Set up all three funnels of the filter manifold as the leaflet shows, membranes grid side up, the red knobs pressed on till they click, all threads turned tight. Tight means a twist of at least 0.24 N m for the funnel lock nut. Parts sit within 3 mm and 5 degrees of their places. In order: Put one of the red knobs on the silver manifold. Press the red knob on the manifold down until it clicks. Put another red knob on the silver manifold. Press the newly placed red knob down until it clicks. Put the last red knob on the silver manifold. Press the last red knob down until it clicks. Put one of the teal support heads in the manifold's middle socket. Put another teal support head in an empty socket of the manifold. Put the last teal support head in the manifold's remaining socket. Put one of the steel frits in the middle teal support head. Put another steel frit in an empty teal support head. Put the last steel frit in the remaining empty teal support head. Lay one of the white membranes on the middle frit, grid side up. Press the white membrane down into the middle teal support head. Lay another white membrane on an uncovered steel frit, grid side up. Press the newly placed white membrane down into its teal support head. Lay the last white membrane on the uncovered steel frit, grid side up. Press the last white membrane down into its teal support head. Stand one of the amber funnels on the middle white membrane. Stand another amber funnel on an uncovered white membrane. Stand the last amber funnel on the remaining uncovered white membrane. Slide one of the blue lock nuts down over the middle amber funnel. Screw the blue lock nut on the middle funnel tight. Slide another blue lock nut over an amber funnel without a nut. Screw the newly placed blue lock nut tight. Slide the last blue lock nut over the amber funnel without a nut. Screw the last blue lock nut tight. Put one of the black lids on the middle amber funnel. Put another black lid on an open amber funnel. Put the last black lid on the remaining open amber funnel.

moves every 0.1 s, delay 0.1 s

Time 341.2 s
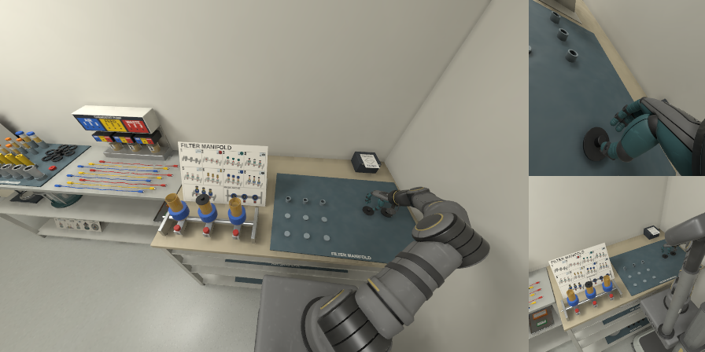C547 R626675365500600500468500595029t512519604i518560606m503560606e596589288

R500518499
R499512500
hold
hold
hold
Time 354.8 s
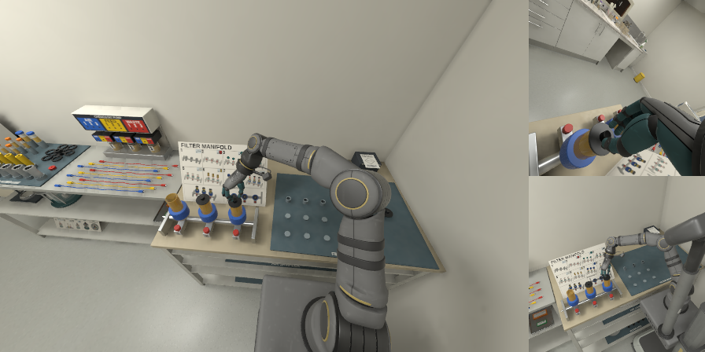C547 R479627346499600499407499463025t513521605i518559606m503557606e550565299

R556503506497524499500
R558511505497524499500
R558514506497524499500i499500500
R558515506497524500500
R558516506497525500500
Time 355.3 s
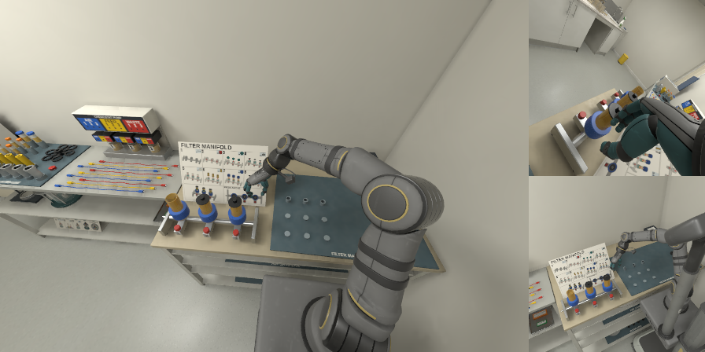C547 R500630348499600496400499493028t513519604i518560605m503559606e559558288

R558516505497525500500
R558516505497525500500
R558515505497524500500
R558515506497524500500
R558515506497524501500
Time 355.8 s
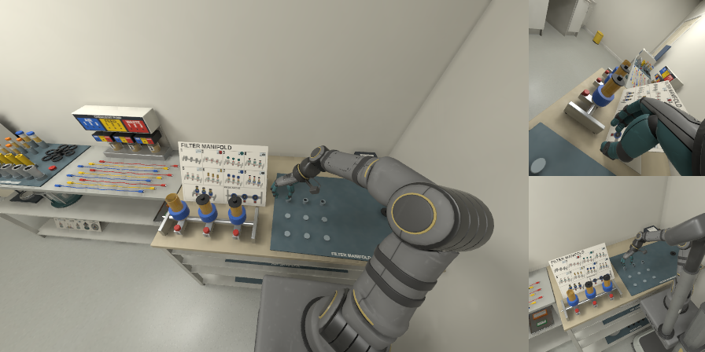C547 R525637351496600492405499531028t513519604i517560605m503559606e564556280

R558516506497525501500
R558516506497525501500
R558516505497525501500
R558516505498524501500
R559516505498524501500
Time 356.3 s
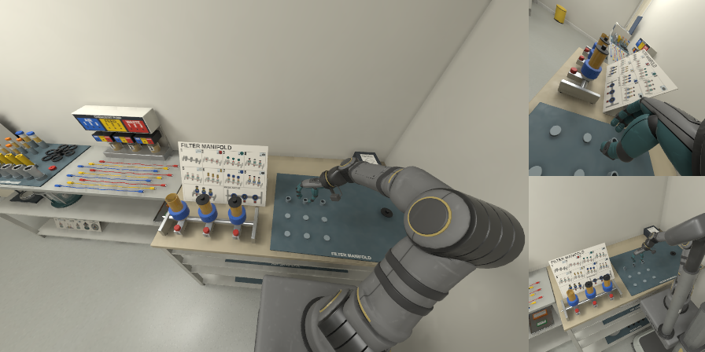C547 R546643353492599490420499559028t513519604i517560605m503559606e569557278

R558516506498524501500
R555515505498523501500
R539511504499517501500
R522505502
hold
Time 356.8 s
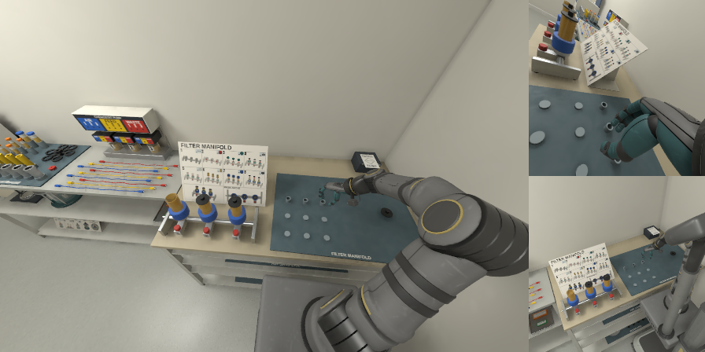C547 R568649355487599491442500581028t513519604i517560605m503559606e575559277

hold
hold
R500500500
hold
hold
R499500501
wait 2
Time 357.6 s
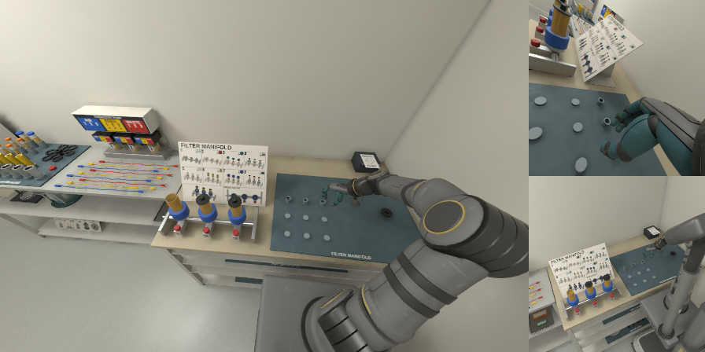C547 R568649355487599491442500582028t513519604i517560605m503559606e575559277

R500500500
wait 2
R519505502499508501500
R537510504499516502500
R553515505498522503500
R557516505498524503500
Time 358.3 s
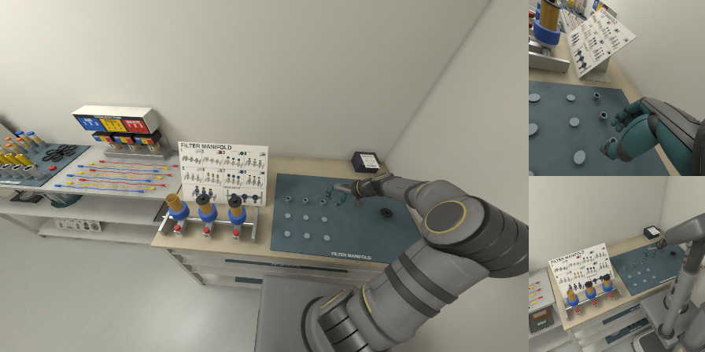C547 R577651356484598492453500589028t513519604i517560605m503559606e578561278

R558516505499525502500
R558516505499525502500
R558516504500525502500
R558516504499524502500
R558516504500525502500
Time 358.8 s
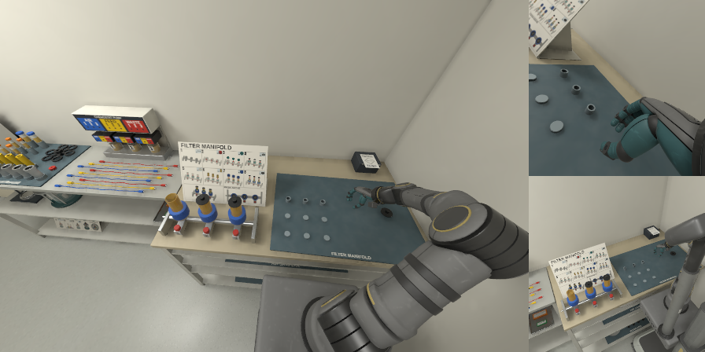C547 R602659358478597498490500599028t513519604i517560605m503559606e585567279

R557516505500525502500
R557516505500525503500
R557516505500524503500
R557516505500524502500
R557516505501525502500
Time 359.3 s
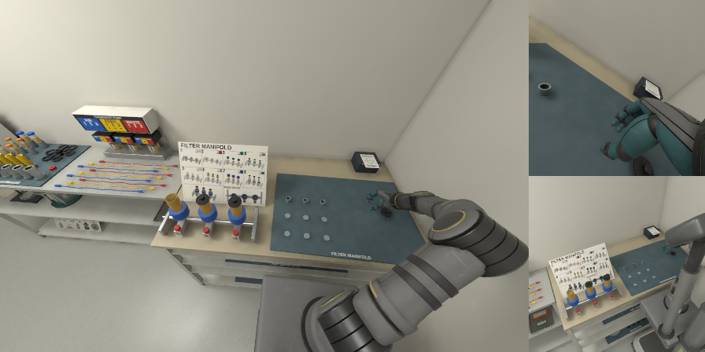C547 R623665360474597505521501598028t513519604i517560605m503559606e592576282

R557516504501525502500
R556515504501524502500
R548513504501521501500
R538510504501517501500
R524506502501511500500
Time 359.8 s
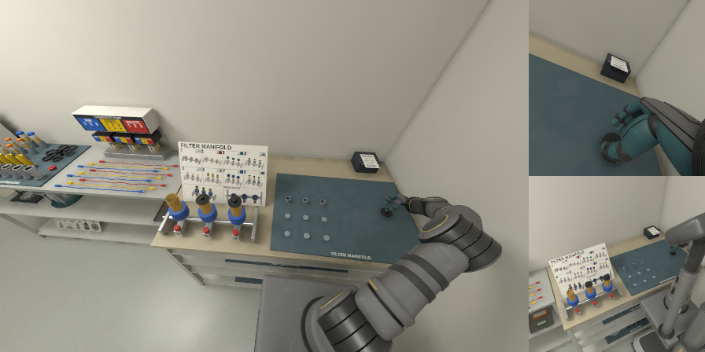C547 R644671362474596514551501586028t513519604i517560605m503559606e596587286

R512503501
hold
hold
hold
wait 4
R501509500
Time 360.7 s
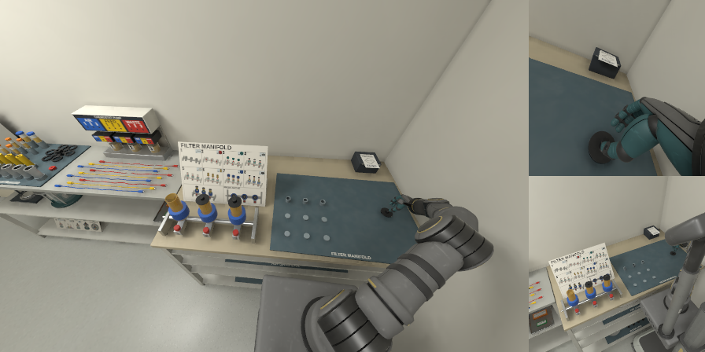C547 R648671363475596516555500584028t513519604i517560605m503559606e596588287

R501517501
R501524501
R500524501
R500517500
hold
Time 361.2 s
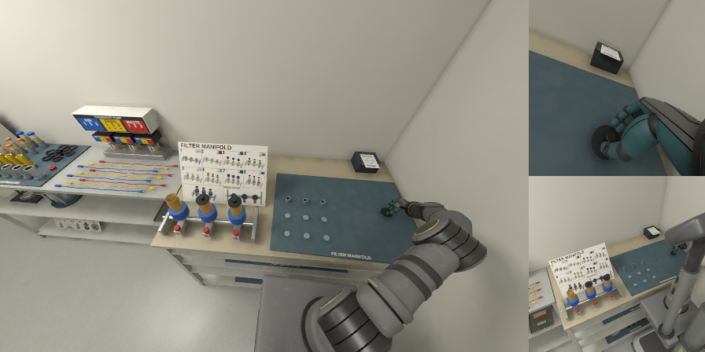C547 R648679363475596516555500584028t513519604i517560605m503559606e598594287

hold
Rm500501500
R499502500500500501500
hold
hold
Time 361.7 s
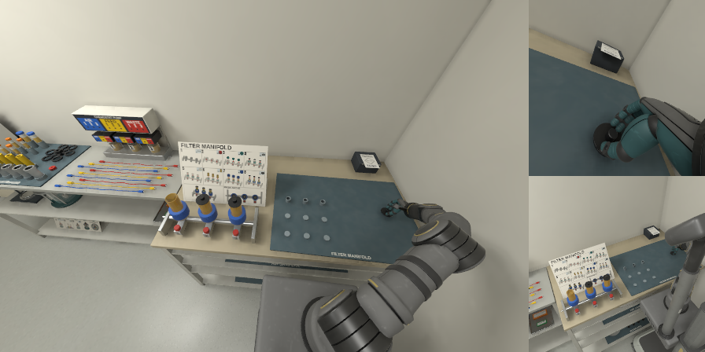C547 R648680363475595516555500584028t513519604i517560605m504559605e598594287

hold
R499502499t500505500i500495500m500495500
Rt500510500i500489500m500489500
R499503499t500503500i500496500m500498500
Rt500505499i500497499m500499500
Ri500499499m500501500
